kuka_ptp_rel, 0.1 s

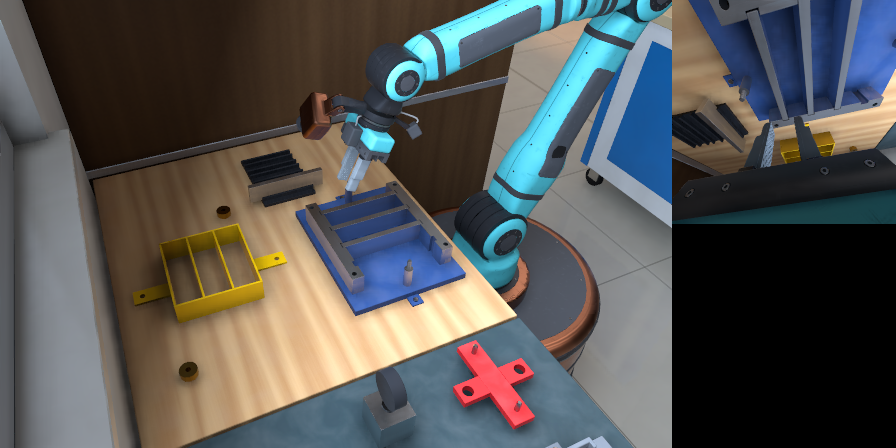R joints 20 -28 131 0 54 0, 430 -136 121, 37 -13 -92, 35 94 1, 29. Camera 1054 467 765, -53 -54 -66, -71 70 0

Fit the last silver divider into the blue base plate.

PTP_REL {A1 3.31, A2 1.35, A3 -0.77, A4 1.65, A5 -0.34, A6 -4.07}
GRIP(30.8)
